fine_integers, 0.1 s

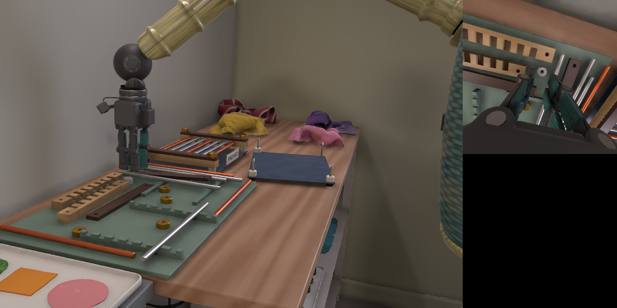R 856 25 67, 0 0 -100, 15 -99 0, 25. Base. Camera 147 862 366, 46 -86 -24, -88 -48 5
85557,2534,6708,31329,2300,-32,2539,0,0,0

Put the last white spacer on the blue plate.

85579,2518,5079,31249,2569,61,2538,0,0,2
